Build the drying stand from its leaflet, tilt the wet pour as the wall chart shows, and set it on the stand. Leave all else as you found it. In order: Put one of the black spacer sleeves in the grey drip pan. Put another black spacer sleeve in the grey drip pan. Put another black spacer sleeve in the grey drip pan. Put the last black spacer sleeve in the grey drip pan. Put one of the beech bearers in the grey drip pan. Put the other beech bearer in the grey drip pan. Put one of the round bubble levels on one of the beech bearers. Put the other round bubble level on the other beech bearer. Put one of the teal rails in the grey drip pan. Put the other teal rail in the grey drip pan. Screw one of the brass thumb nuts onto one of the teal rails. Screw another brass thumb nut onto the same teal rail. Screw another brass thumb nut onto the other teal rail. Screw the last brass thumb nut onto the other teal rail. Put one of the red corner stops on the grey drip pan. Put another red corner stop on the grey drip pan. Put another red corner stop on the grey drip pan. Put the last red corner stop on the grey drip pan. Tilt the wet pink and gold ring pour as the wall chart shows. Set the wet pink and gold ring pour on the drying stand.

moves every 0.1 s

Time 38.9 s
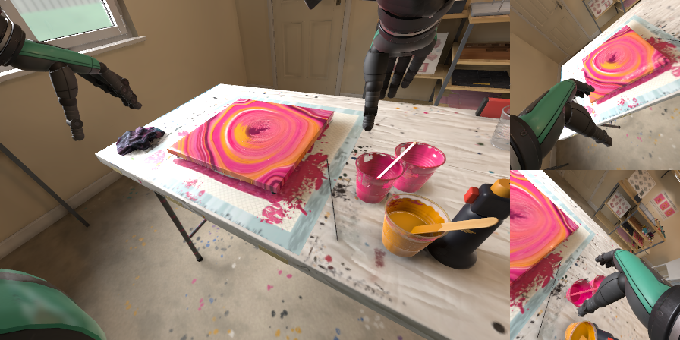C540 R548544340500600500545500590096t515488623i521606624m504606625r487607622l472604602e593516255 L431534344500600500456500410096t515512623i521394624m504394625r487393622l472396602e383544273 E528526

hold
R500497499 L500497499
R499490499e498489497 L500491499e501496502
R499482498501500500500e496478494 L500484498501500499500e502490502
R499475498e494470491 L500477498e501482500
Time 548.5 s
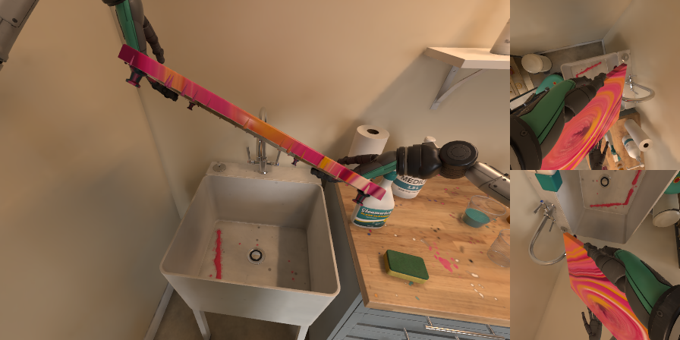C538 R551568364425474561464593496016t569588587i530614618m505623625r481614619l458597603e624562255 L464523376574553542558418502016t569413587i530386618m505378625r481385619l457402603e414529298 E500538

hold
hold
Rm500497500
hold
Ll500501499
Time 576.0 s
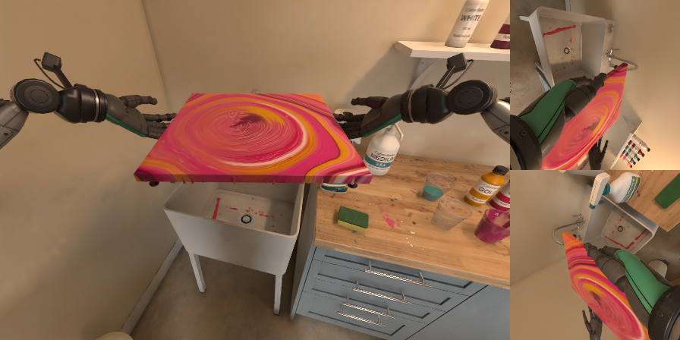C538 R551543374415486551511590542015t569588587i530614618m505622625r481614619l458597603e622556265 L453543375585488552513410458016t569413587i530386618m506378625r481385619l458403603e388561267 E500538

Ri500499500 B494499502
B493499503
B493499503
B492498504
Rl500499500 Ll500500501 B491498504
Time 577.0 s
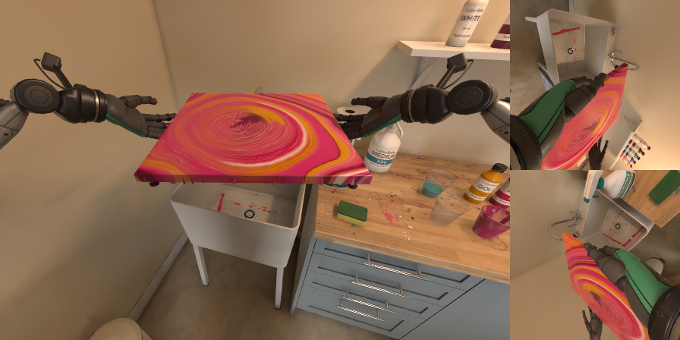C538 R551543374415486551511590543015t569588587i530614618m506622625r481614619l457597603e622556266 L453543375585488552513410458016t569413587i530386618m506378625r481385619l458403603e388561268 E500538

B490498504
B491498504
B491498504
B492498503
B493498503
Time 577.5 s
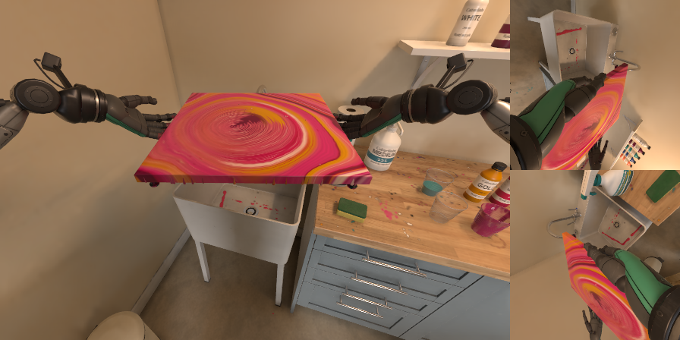C538 R551543374415486551511590543015t569588587i530614618m506622625r481614619l457597603e622556266 L453543375585488552513410458016t569413587i530386618m506378625r481385619l457403603e388561267 E500538

Ri499500501l501499501 B495499502
B496499502
B497499501
Lm500503501
B499500500
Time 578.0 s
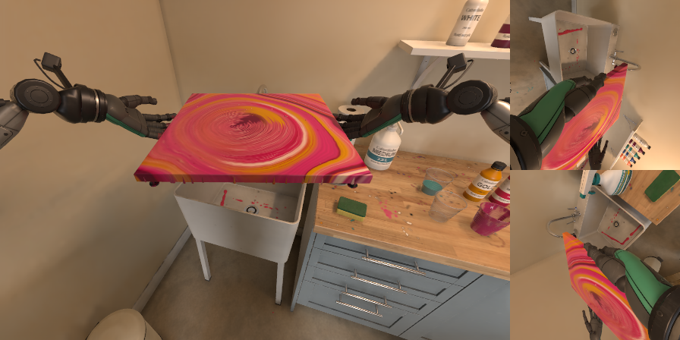C538 R551543374415486551511590543016t569588587i530615618m506622625r481614619l458597603e622556266 L453543375585488552513410458016t569413587i530386618m505378625r481385619l457403603e388561267 E500538

B498500501
Ri500499500 B497500501
B496499502
Rm500498500 B494499502
Rl500498500 B492499503
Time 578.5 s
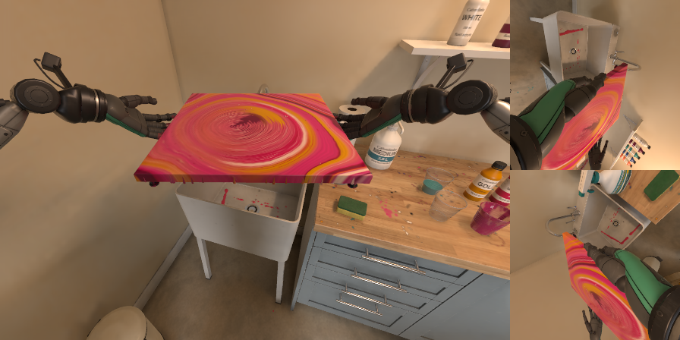C538 R551543374415486551511590542015t569588587i530614618m506622625r481614619l458597603e622556266 L453543375585488552513410458016t569413587i530386618m505378625r481385619l457403603e388561267 E500538

B492498503
Lm501503501 B491498504
B490498504
Rl500500501 Ll500500501 B490498505
B490498505
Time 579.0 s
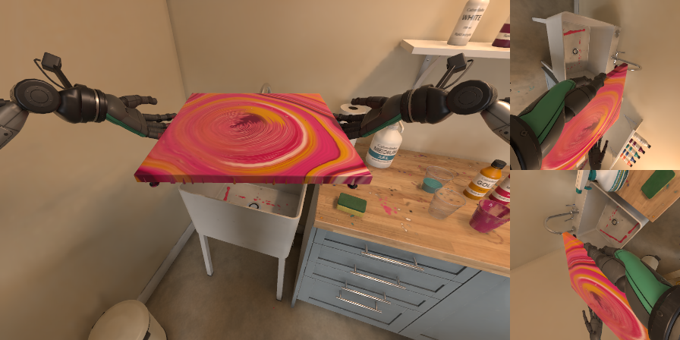C538 R551543374415486551511590543015t569588587i530614618m505622624r481614619l457598603e622556266 L453543375585488552513410458016t569413587i530386618m506378625r481385619l457402603e388561268 E500538

B489498504
Rm501499501 B490498504
Ll501502500 B491498504
B492498503
B492498503
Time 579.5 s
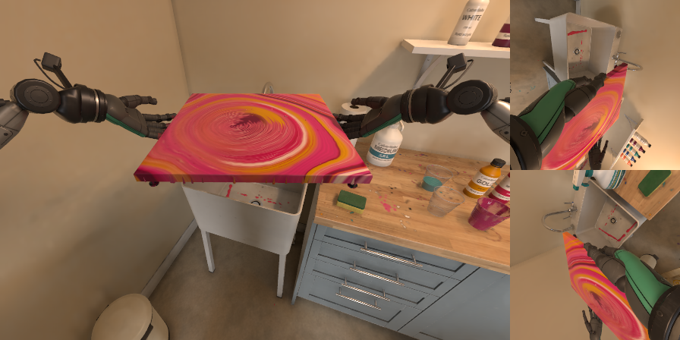C538 R551543374415486551511590543015t569588587i530614618m506622625r481614619l457598603e622556266 L453543375585488552513410458016t569413587i530386618m506378625r481385619l458403603e388561267 E500538

B494499503
B495499502
Rl501498501 Lm501503502
B498500501
Rm500498501
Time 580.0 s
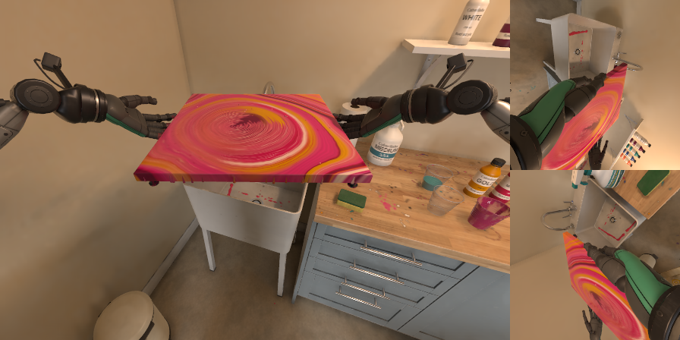C538 R551543374415486551511590543015t569588587i530614618m506622625r481614619l458597603e622556266 L453543375585488552513410458016t569413587i530386618m506377625r481385619l458403603e388561267 E500538

B498501502
Ri500499500 B497502503
Rl500499500 B496503505
B495503506
B494504507
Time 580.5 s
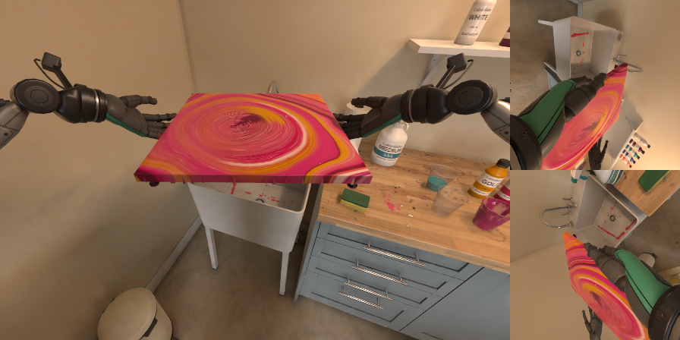C538 R551543374415486551511590543015t569588587i530614618m505622625r481614619l457597603e622556266 L453543375585488552513410458016t569413587i530386618m506378625r481385619l458403603e388561267 E500538

Rm501498501 B492505508
Ri499500500 Lm500504501 B492505509
Ll499500500 B491505509
B491506510
B491506510
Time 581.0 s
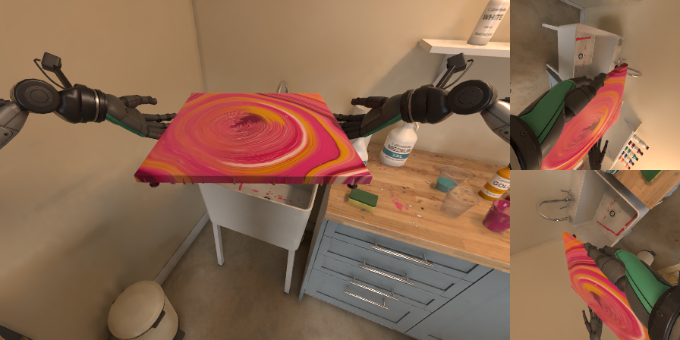C538 R551543374415486551511590543015t569588587i530614618m506622625r481614619l457597603e622556266 L453543375585488552513410458016t569413587i530386618m505378625r481385619l457402603e388561268 E500538

B492506509
Ll501501501 B492505508
B493505508
B494504508
Ri500500501m500498500 B494503506
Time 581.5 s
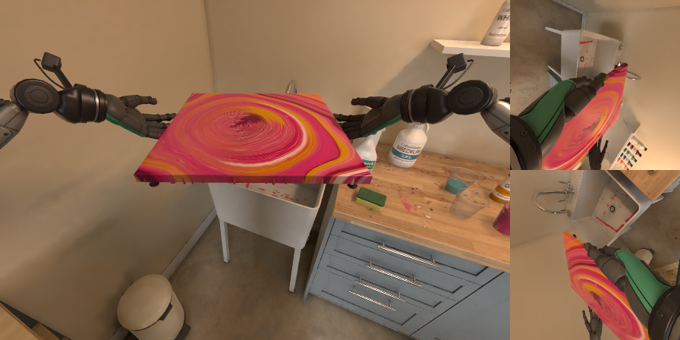C538 R551543374415486551511590543015t569588587i530614618m506622625r481614619l457597603e622556266 L453543375585488552513410458016t569413587i530386618m505378625r481385619l457402603e388561267 E500538

B495502504
B497502503
Ri500499500 Lm501503502
Rl501499501
B499501502
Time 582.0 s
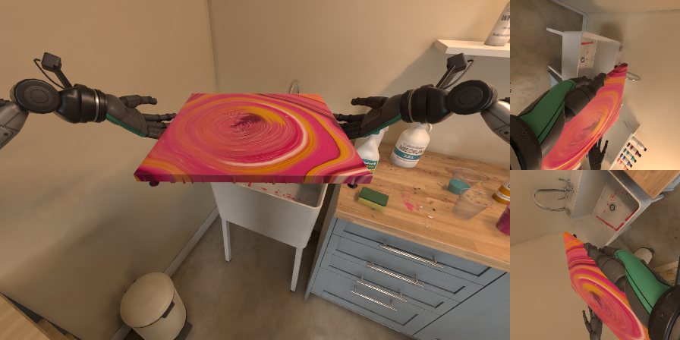C538 R551543374415486551511590543015t569588587i530615618m505622624r481614619l458598603e622556266 L453543375585488552513410458016t569413587i530386618m506378625r481385619l458402603e388561267 E500538

Rm501499501 Lm501503501 B497502504
B495503505
B494504506
B493505507
B493505508
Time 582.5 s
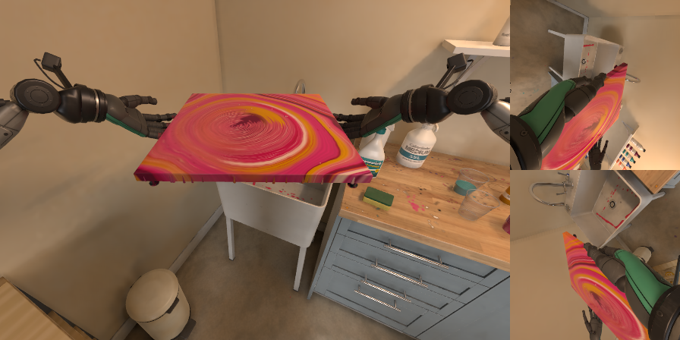C538 R551543374415486551511590543016t569588587i530615618m506622625r481614619l458598603e622556266 L453543375585488552513410458016t569413587i530386618m506378625r481385619l458402603e388561268 E500538

B492505509
B491505510
Rm500498501l500498500 Ll500501500 B491505510
Ri500499500 B491506510
Rl500499500 B491506509
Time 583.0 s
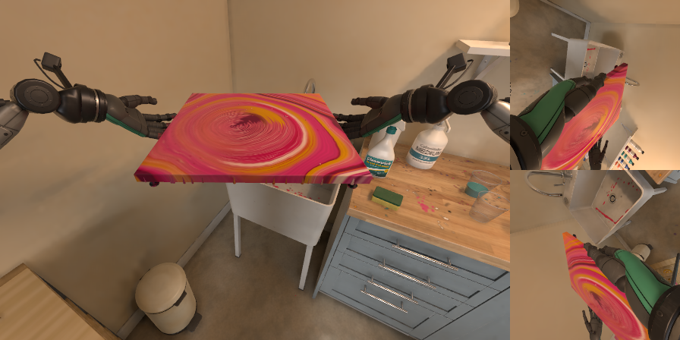C538 R551543374415486551511590543015t569588587i530614618m505622625r481614619l458597603e622556266 L453543375585488552513410458016t569413587i530386618m506378625r481385619l458403603e388561268 E500538

B492505508
Lm500503501 B493504508
B494504507
B495504506
B496503504
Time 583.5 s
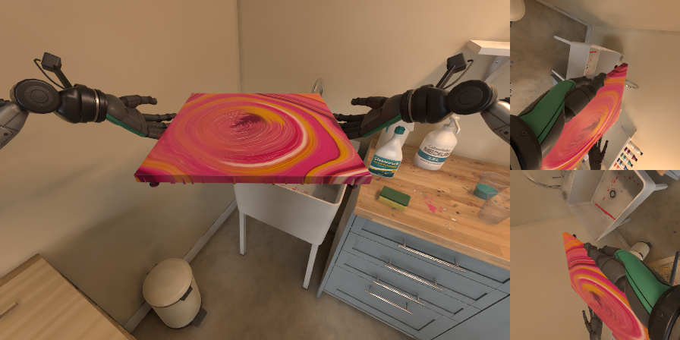C538 R551543374415486551511590543015t569588587i530614618m505622625r481614619l458597603e622556266 L453543375585488552513410458016t569413587i530386618m505378625r481385619l457403603e388561267 E500538

B497501503
hold
Ll501501500
Rl500500501 Lm501503501 B499502502
B497503504
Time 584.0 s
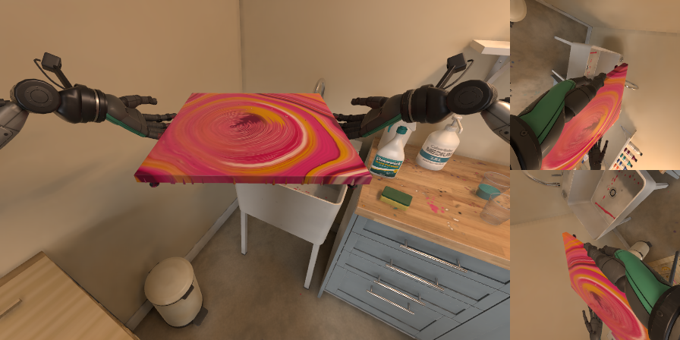C538 R551543374415486551511590542015t569588587i530614618m505622625r481614619l457598603e621556265 L453543375585488552514410458016t569413587i530386618m506378625r481385619l458403603e388561267 E500538

B495503505
Ll500501501 B494503506
Ri500501500l501498501 B493505508
B492505509
B492505509
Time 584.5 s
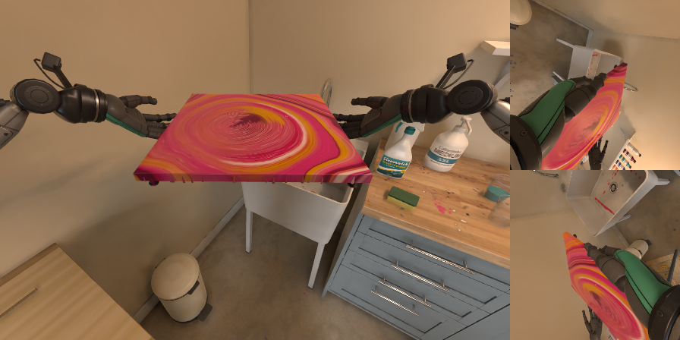C538 R551543374415486551511590543016t569588587i530615618m505622625r481614619l458598603e622556266 L453543375585488552513410458016t569413587i530386618m506378625r481385619l458403603e388561267 E500538

Ri500499500l500498500 B491505509
B491506510
B491506510
B492506509
Rm501498500 Lm500503502 B492505508
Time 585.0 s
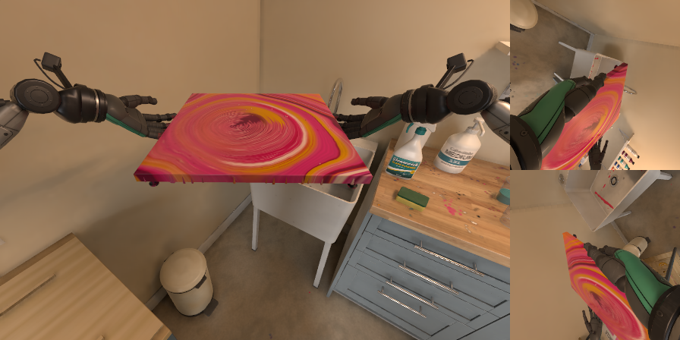C538 R551543374415486551511590543015t569588587i530614618m505622625r481614619l457597603e622556266 L453543375585488552513410458016t569413587i530386618m506378625r481385619l458403603e388561267 E500538

B493504508
Ll499500500 B494504507
B495503505
B496502504
Rm501498501
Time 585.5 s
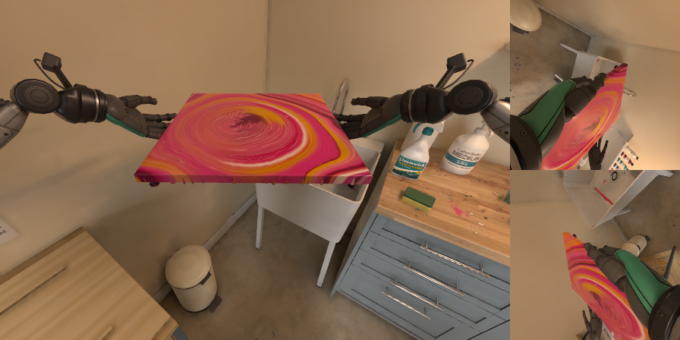C538 R551543374415486551511590543015t569588587i530614617m506622624r481614619l457597603e622556266 L453543375585488552513410458016t569413587i530386618m505378625r481385619l457402603e388561267 E500538

Ri499500501 Lm501504501
Rl501499501 Ll501501501 B499501501
B498502503
B496503504
Lm501503501 B495503505
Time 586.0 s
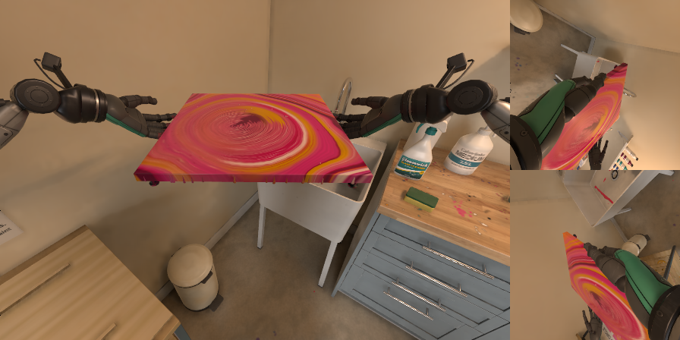C538 R551543374415486551511590542015t569588587i530615618m506622625r481614619l458597603e622556265 L453544375585488552513410458016t569413587i530386618m505379625r481385619l457402603e388561267 E500538

Rm500498502 B494504506
B493504508
B492505509
B492505509
Ri500499500l500499500 B491506509
